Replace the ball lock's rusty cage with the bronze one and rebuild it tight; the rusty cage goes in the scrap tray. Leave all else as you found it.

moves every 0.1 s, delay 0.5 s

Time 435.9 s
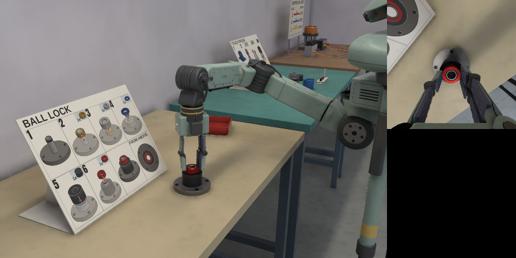C519 R498621528500600500592500540038e552573599

R500501500500443500500e500500500
R500501500500443500500
R499501500500443500500
R499501500500443500500e499505501
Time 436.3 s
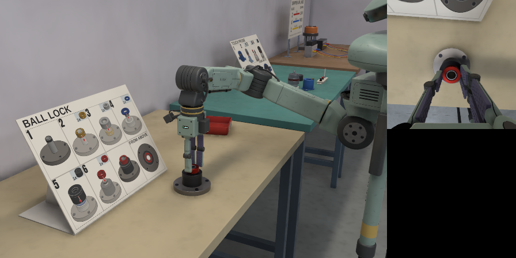C519 R498621528500600500532500595038e550578600

R499501500500444500500e502495501
R499501500500445500500
R499501500500443500500
R499501500499443500500e500501501
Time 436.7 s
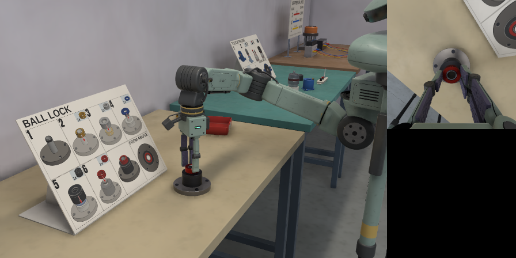C519 R498620528500600500452500588038e550580599

R499501500499445500500e502495501
R499501500500443500500
R499501500500443500500
R499501500500444500500e501497500
